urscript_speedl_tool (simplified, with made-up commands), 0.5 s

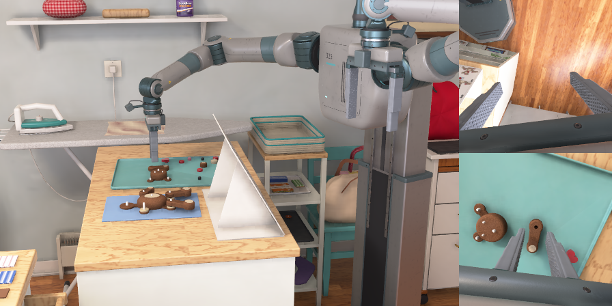R -282 679 2222, 0 100 0, -21 0 98, 40. L 320 338 1391, 0 100 0, 48 0 -87, 128. Base. Camera 736, 0 29 96, 100 1 0

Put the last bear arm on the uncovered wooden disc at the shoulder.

right: speedl(in_tool([0.001, -0.003, 0.066, 0.00, 0.00, 0.03]), a=5)
right: rq_move(176)
left: speedl(in_tool([0.000, 0.000, 0.000, 0.00, 0.00, 0.00]), a=5)
left: rq_move(0)
set_base([0.000, 0.000, 0.000])
